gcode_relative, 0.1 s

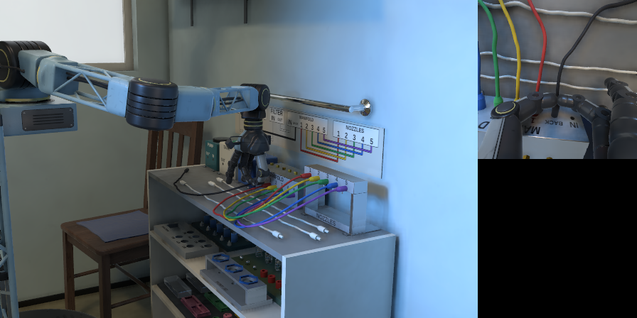R 680 -259 42, 0 0 -100, -2 100 0, 0, tips 0 -12 159, 30 95 176, 0 9 160, -30 94 176. Camera -269 -1702 491, 52 83 -21, 85 -53 0

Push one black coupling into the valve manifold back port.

G91 G1 X2.4 Y0.0 Z0.6
